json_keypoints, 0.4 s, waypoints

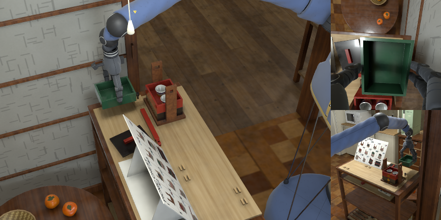R 1008 -223 179, 1 0 -100, 25 -97 0, 114, tips 0 -70 177, 15 67 178, -15 67 178. Base. Camera 951 1257 1478, -8 -71 -70, -99 12 -1
{"arm": {"points": [1006.6, -223.0, 298.9, 990.9, -158.1, 178.6, 1024.4, -288.3, 179.1], "thumb": [0.0, -69.8, 176.9], "index": [15.2, 67.1, 178.2], "middle": [-15.2, 67.2, 178.3]}, "base": [0.0, 0.0, 0.000]}

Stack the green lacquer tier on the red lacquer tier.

{"arm": {"points": [936.8, -229.1, 361.4, 929.9, -170.0, 241.4, 943.8, -288.1, 241.4], "thumb": [0.0, -54.3, 177.9], "index": [15.2, 54.4, 179.2], "middle": [-15.2, 54.5, 179.3]}, "base": [0.0, -0.1, 0.000]}
